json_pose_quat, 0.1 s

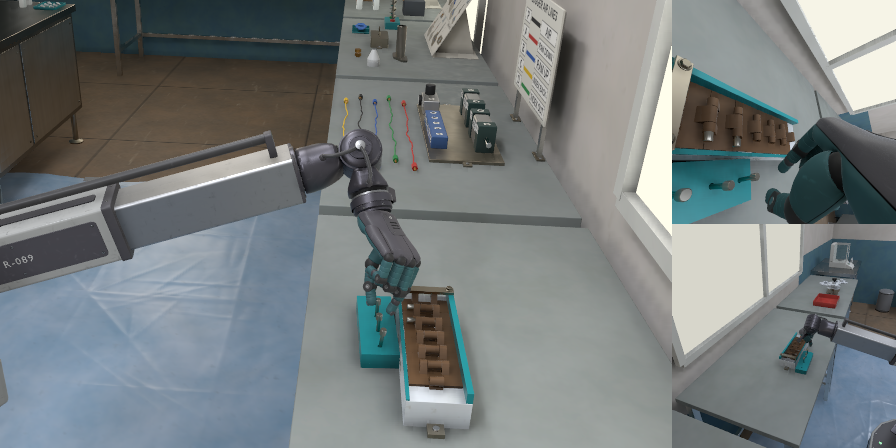R 409 -652 985, -38 7 -92, -23 -97 2, 7, tips 15 29 122, 15 66 122, 6 37 87, -8 31 78, -18 32 71. Base. Camera -461 -1048 1583, 78 44 -44, 50 -86 4
{"arm": {"position": [0.409, -0.652, 0.985], "rotation": [0.014, -0.974, 0.113, 0.195], "gripper": 0.007, "thumb": [0.015, 0.029, 0.122], "index": [0.015, 0.066, 0.122], "middle": [0.006, 0.037, 0.087], "ring": [-0.008, 0.031, 0.078], "little": [-0.018, 0.032, 0.071]}, "base": [0.000, 0.000, 0.000]}

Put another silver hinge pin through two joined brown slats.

{"arm": {"position": [0.408, -0.652, 0.971], "rotation": [0.021, -0.971, 0.098, 0.215], "thumb": [0.015, 0.029, 0.121], "index": [0.015, 0.066, 0.123], "ring": [-0.009, 0.031, 0.077]}}
